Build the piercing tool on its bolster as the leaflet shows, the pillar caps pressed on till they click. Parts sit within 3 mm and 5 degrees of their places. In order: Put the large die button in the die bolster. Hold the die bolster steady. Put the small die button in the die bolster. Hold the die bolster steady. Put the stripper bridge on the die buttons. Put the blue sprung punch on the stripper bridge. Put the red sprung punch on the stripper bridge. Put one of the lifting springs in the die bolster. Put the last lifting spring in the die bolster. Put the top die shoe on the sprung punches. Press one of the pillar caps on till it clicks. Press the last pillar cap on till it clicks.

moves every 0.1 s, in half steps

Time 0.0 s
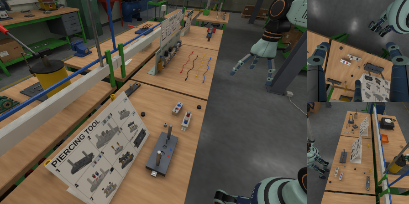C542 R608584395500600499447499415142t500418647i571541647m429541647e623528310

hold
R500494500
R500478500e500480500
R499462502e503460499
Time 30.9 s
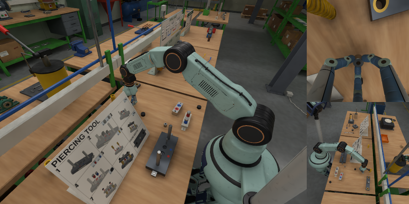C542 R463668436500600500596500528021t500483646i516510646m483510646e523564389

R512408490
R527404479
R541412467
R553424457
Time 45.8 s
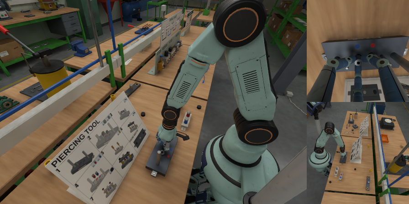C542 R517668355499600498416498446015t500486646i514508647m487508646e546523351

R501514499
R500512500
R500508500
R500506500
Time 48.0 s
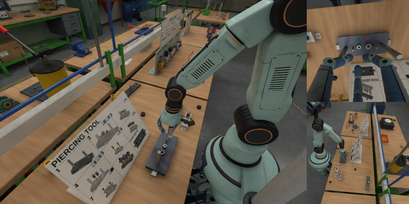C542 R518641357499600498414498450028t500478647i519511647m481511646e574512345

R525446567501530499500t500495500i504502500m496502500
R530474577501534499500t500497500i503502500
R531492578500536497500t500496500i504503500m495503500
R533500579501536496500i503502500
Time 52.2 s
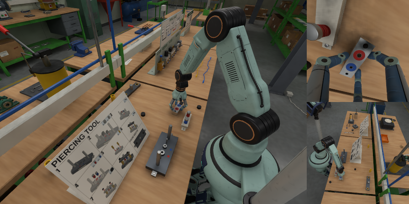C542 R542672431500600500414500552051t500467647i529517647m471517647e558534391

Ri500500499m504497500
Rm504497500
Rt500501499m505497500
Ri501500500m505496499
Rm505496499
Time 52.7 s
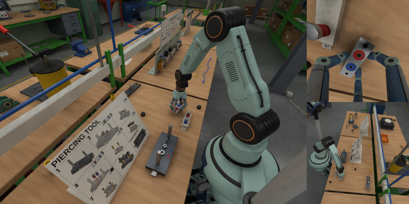C542 R542672431500600500414500552048t500466647i529517646m475516647e558534391

Rt500505498i497498499m503497498
Rt500509498i493495498m506495497
Rt500512497i489493497m509492496
Ri492494497
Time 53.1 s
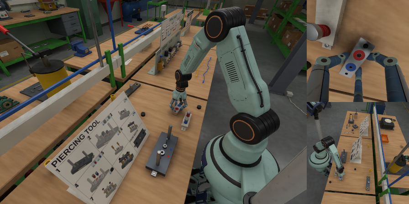C542 R542672431500600500414500552042t500468647i524516645m479515646e558534391

Ri495494498
Rt500510497i498494499m505492497
hold
R500496500i499494499m504491497
R500476500
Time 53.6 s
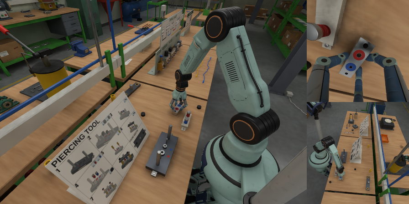C542 R542672431500600500414500552040t500468647i523515645m480515646e558534391

R500450500i499493499m503491498
R501422499
R503400497m502490498
R507392487
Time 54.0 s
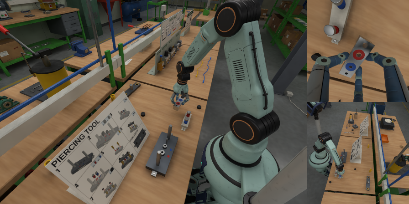C542 R542656431500600500414500552040t500467647i523514645m480514646e563525381

R512396475
R520404458
R525412444
R513430427i500494499m501491498
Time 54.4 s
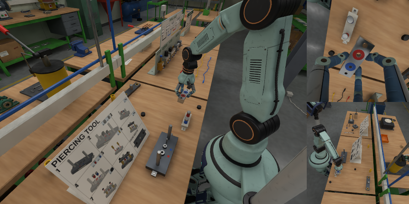C542 R546635422500600501414499552040t500467647i523514645m480513646e573515362

R492448414499496499500
R469474406499494499500
R454492403497494500500i501493499
R448500403497494500500
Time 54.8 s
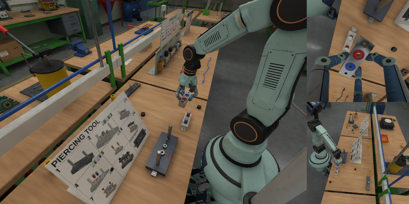C542 R541628403500600501413500549041t500466647i523514645m480513646e580511346

R446500402499494501500
R446500402499494501500
R446500402497494500500
R445500400496494502500
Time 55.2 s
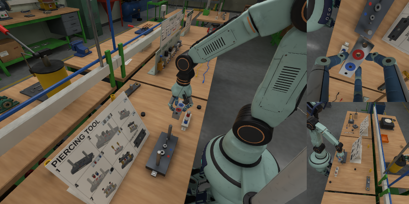C542 R530628382501600501411500545041t500466647i523514645m480513646e584511341

R445500400497494503500
R446500402499494501500
R448504403497492500500
R453524413496494502500
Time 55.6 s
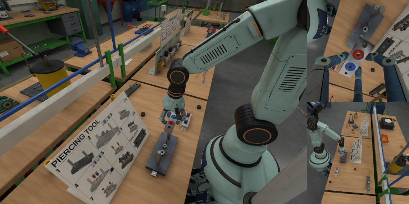C542 R518629360501600502409500541041t500466647i523514645m480513646e583511342

R460550428496496502500
R476578459
R492596485
R498584496
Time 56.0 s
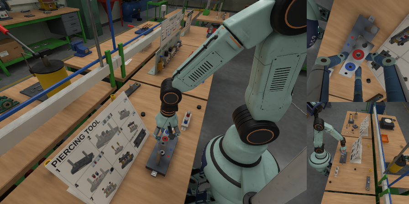C542 R513644351501600501408500539041t500466647i523513645m480513646e567514344

R501560499
R500532500
R500512500
hold
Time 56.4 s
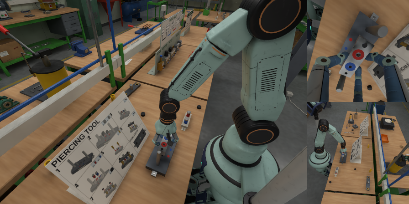C542 R513652351500600500408500539041t500466647i523513645m480513646e559516346

hold
hold
R497506500500500497500
R496510502498500496500
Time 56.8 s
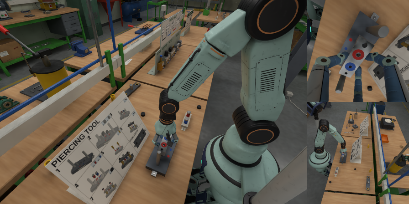C542 R513653351501600500408501539041t500466647i523513645m480513646e558517346

R496510502
R499506501
R500504500
R500506500
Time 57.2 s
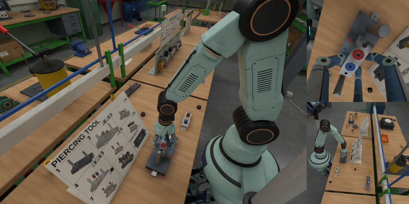C542 R512655351502600499408502539041t500466647i523513645m480513646e556518346

R500510500
R500514500
R500522500
R500530500
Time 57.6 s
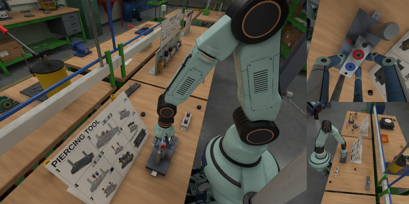C542 R512659351502600499408502539041t500466647i523513645m480513646e552519347

R500532500
R500530500
R500524500
R501516501
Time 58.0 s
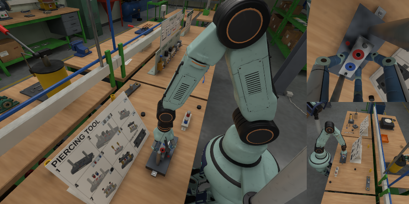C542 R512666351502600499408502539041t500466647i523513645m480513646e546523348

R500506500
Rt500513496i501494499m501492498
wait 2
R500502500t500506498i500497499m501496499
Rt500499500i499500500m500499500
Rt500498500i502501500m498501500
Rt500496500i504502500m496502500
Rt500492500i510505501m487506501
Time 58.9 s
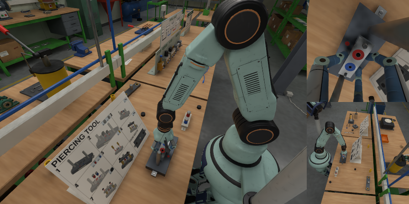C542 R512666351502600499408502539045t500463647i525515645m478515646e545523348

Rt500494499i510505501m484507500
Rt500499500m490504501
Rt500502500
R500490500
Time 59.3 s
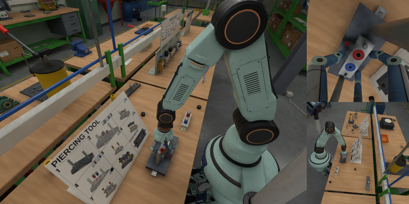C542 R512666351502600499408502539064t500459647i534520646m465520647e545523348

R500470500
R503444500
R504420498
R513406498
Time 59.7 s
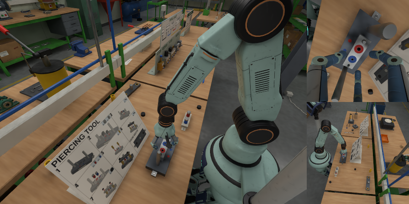C542 R513655351501600499408502539064t500460647i534520646m465520647e557517346

R527406497
R540420507500494497500t500503499i497499500m504498499
R549440523500482497500t500507499i493496499m508495498
R550464540499474499500t500502500i499499500m502499500
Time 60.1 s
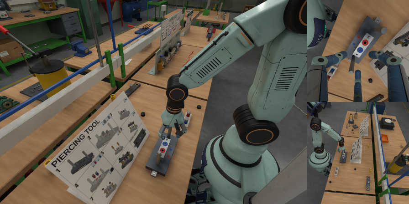C542 R521637353502600499406502534057t500463646i532519646m469518646e578511343

R543486551499470499500i501500501
R538498554500466500500t500499501i501501501m498501501
R535502554500466500500
R536502555501466499500t500502499i497498499m503498499
